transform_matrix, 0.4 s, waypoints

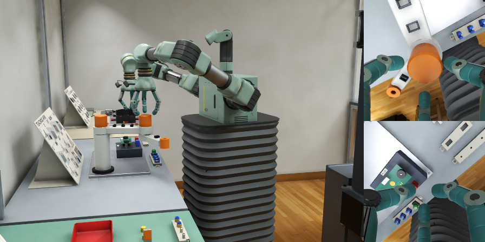R 396 -370 224, 0 -1 -100, -100 -5 0, 25, tips 0 -22 145, 17 10 145, -18 10 145. L 428 36 265, 0 0 -100, -18 -98 0, 61, tips 0 38 146, 34 -19 146, -34 -19 147. Base. Camera 875 1616 522, -36 -92 -18, -93 36 -1
right matrix: 0.045 -0.999 0.002 0.396 -0.999 -0.045 -0.011 -0.370 0.011 -0.001 -1.000 0.224; gripper: 0.025; thumb: 0.000 -0.022 0.145; index: 0.017 0.010 0.145; middle: -0.018 0.010 0.145
left matrix: 0.984 -0.177 0.004 0.428 -0.177 -0.984 0.002 0.036 0.004 -0.002 -1.000 0.265; gripper: 0.061; thumb: 0.000 0.038 0.146; index: 0.034 -0.019 0.146; middle: -0.034 -0.019 0.147
base: 0.000 0.000 0.000

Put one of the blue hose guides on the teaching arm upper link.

right matrix: 0.586 -0.810 -0.002 0.375 -0.810 -0.586 0.003 -0.240 -0.004 0.000 -1.000 0.158; gripper: 0.030; thumb: 0.000 -0.023 0.147; index: 0.020 0.011 0.147; middle: -0.020 0.012 0.147
left matrix: 0.991 0.131 0.005 0.426 0.131 -0.991 0.004 0.137 0.006 -0.003 -1.000 0.293; index: 0.035 -0.019 0.146
base: 0.000 0.000 -0.001
